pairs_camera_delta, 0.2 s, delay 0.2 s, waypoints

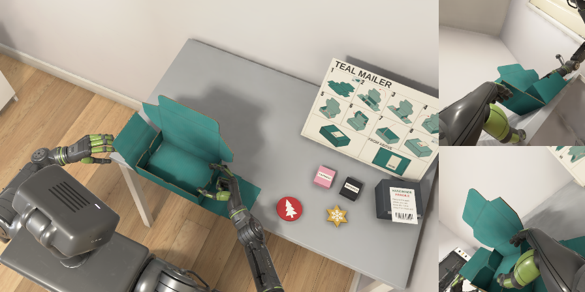R -39 103 1374, -90 -35 24, 42 -84 35, 69, tips 18 5 125, 23 89 126, 7 90 125, -10 41 64, -21 39 58. L -362 30 1455, 87 11 48, -47 49 73, 75, tips 15 -3 124, 21 -93 126, 4 -94 125, -12 -95 122, -28 -95 107. Base. Camera 2136, 1 -48 -88

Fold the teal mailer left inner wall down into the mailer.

R: position x=+0 y=+1 z=+2 rotation rx=+0.0 ry=+0.1 rz=+0.0 grip=+1 thumb thumb_x=-3 thumb_y=+0 thumb_z=+0 index index_x=+0 index_y=-1 index_z=+0 middle middle_x=+0 middle_y=-2 middle_z=+0 ring ring_x=+0 ring_y=+0 ring_z=+0 little little_x=+0 little_y=+0 little_z=+0 | L: position x=+26 y=-10 z=-17 rotation rx=+0.1 ry=+4.1 rz=+15.9 grip=+3 thumb thumb_x=+0 thumb_y=+3 thumb_z=+0 index index_x=+0 index_y=+0 index_z=+0 middle middle_x=+0 middle_y=+0 middle_z=+0 ring ring_x=+0 ring_y=+0 ring_z=+0 little little_x=+0 little_y=-1 little_z=+0 | base forward=+1 left=+0 turn_left=+0.0
